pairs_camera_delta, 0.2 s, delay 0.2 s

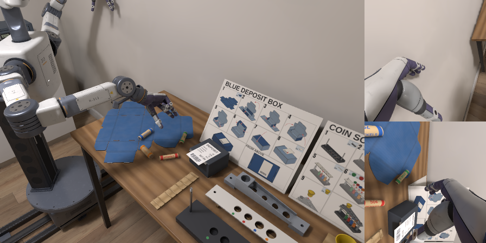R -59 -6 1043, 61 79 8, 38 -39 84, 96, tips 15 -12 123, 24 105 124, 6 106 125, -10 40 66, -22 39 60. L -480 -677 1575, 0 81 58, -100 5 -6, 96, tips 15 12 123, 21 -106 124, 4 -106 125, -13 -107 122, -28 -104 102. Base. Camera 1553, 0 -81 -58

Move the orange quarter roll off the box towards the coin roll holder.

R: position x=-46 y=+72 z=+15 rotation rx=+21.4 ry=+3.3 rz=+25.7 thumb thumb_x=+0 thumb_y=+0 thumb_z=+0 middle middle_x=-1 middle_y=+0 middle_z=+0 ring ring_x=+0 ring_y=+0 ring_z=+1 little little_x=+0 little_y=+0 little_z=+0 | L: position x=+0 y=+0 z=+0 | base forward=+0 left=+0 turn_left=+0.0
